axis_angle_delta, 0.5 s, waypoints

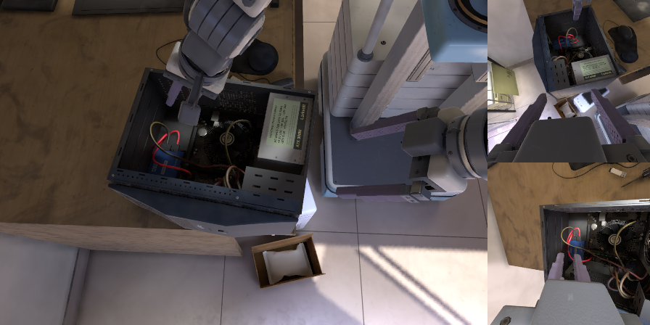R 433 -692 227, -9 -44 -89, 21 87 -45, 17. L 559 -418 293, -17 -56 -81, -96 29 0, 80. Camera 721 -540 728, -34 -6 -94, -5 100 -5

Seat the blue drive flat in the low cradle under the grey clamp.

done
